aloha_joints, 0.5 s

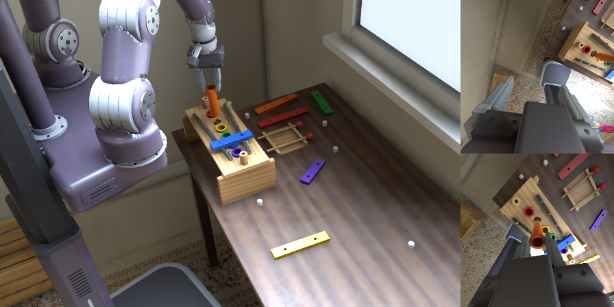R joints -37 38 24 82 0 36 -8, 418 79 969, 1 0 -100, 71 -70 0, 33. L joints 23 5 28 113 0 34 -23, 345 313 1063, 0 0 -100, 0 -100 0, 94. Torso joints 793. Base. Camera -196 -965 1743, 40 64 -65, 80 -60 -10
[0.409, 0.087, 0.489, 1.975, 0.001, 0.589, -0.410, 1.00, -0.643, 0.664, 0.417, 1.423, -0.003, 0.630, -0.144, 0.35, 0.793, 0.000, 0.000, 0.000]

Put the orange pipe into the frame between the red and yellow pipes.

[0.409, 0.087, 0.489, 1.975, 0.002, 0.589, -0.411, 1.00, -0.643, 0.684, 0.423, 1.413, -0.002, 0.611, -0.145, 0.00, 0.793, 0.000, 0.000, 0.000]
